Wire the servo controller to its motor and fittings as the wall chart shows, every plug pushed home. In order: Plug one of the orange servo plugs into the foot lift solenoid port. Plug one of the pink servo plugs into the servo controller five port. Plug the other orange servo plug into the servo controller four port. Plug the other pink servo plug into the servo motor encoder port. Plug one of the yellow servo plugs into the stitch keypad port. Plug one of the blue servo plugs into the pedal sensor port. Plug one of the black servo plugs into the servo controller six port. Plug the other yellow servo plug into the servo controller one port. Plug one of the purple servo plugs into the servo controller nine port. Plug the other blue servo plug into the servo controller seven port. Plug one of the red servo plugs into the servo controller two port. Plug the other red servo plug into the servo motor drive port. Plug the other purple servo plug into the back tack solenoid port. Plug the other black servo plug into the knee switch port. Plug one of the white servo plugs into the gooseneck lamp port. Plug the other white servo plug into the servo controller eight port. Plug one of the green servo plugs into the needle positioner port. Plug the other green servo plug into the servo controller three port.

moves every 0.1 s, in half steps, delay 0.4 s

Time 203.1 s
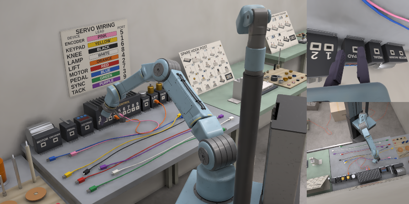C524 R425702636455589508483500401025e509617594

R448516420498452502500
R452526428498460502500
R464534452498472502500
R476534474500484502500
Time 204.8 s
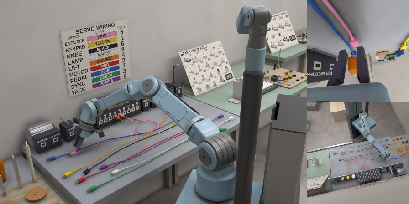C524 R401715600461587469561500421021e494639595

R500498500500500500479
hold
R500500500
hold
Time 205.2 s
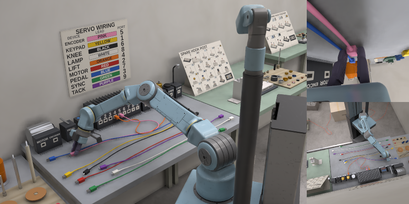C524 R399720598461587469562500422021e491643595

hold
hold
R500476500500508500500
R498454500500518500500
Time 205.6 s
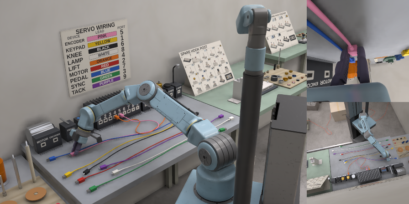C524 R399720598461587469562500422016e491643595

R496450500500534500500
R490460500500548500500
R486466502500556500500
R486472504500556500500
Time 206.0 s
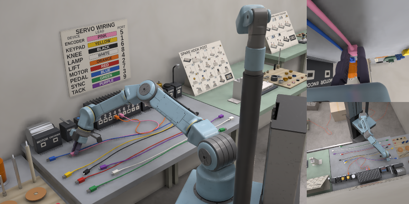C524 R399720598461587469562500421016e492641594

R482476506500558500500
R478480506500558500500
R474486508500556500500
R472492512500556500500
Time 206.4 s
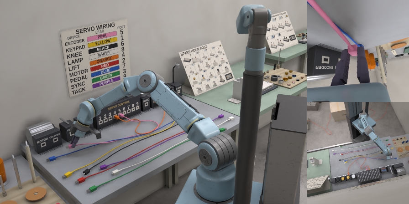C524 R397709598453587484532500405016e492628589

R470496512500558500500
R468498514500558500500
R468502514502558500500
R468508516502556500500
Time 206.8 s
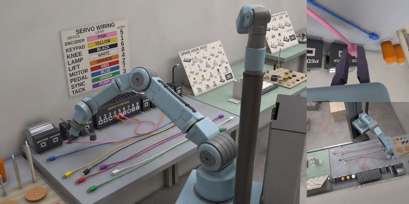C524 R393705600451587505489500401016e485619575

R468522518500550500500
R470534520500540500500
R472534522500524500500
R476524522
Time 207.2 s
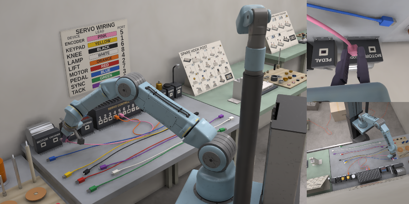C524 R386704603457587526448500415016e473621559

R488514516
hold
hold
hold
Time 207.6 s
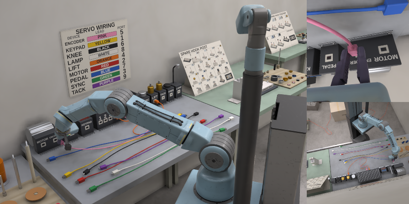C524 R380710607467587537425500434016e463634552

hold
hold
R490500508498500498500
R482500514
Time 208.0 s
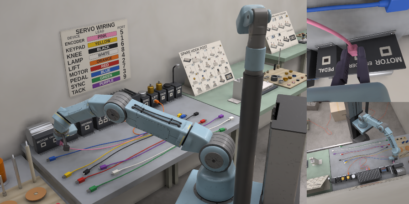C524 R378712609467587537425500434016e462638553

R484502514498500498500
R488500510
R488500512
R488500514
